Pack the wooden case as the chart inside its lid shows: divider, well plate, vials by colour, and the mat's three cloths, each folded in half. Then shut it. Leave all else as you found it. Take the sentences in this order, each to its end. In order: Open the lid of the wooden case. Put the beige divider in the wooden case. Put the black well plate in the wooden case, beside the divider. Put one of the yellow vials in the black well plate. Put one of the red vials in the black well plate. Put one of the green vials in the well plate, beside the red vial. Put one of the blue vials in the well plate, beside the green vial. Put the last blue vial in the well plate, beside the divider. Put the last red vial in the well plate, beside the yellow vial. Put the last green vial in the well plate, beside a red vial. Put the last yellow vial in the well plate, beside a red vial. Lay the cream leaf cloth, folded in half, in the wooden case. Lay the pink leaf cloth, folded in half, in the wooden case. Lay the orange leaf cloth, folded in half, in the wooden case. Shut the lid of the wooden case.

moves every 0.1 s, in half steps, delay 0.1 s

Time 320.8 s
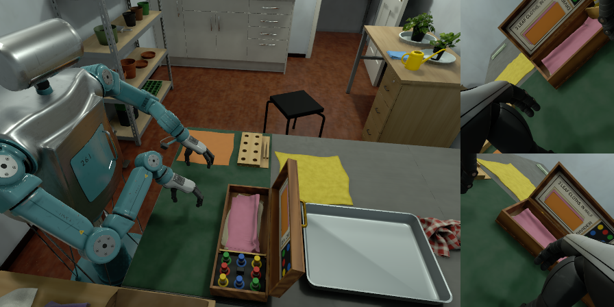C541 R465708425500600500599500488072t515503625i521590626m504590625e416678361 L472708475501600500401501512072t515497624i521410626m504410626e409672538

R487510510 L487510510
hold
hold
hold
B500503500
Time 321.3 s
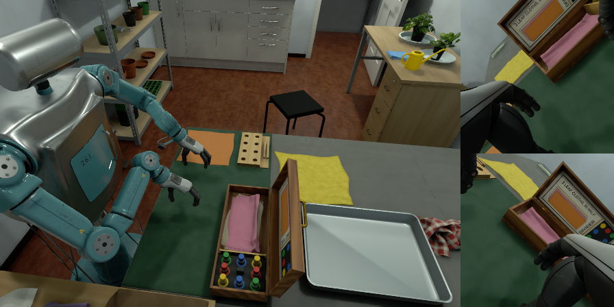C541 R463710427500600500599500488072t515503625i521590626m504590625e414680363 L469710476501600500401501512072t515497624i521410626m504410626e406671541

B500510500
B500521500
B500533500
B500543501
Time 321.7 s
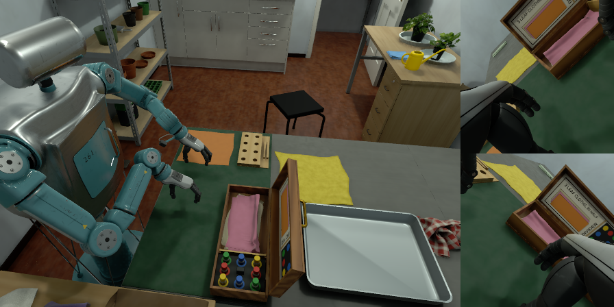C541 R464710433500600500599500488072t515503625i521590626m504590625e415680367 L470710482501600500401501512072t515497624i521410626m504410626e406671546

B500551501
B500557500
B500561500
B500564501
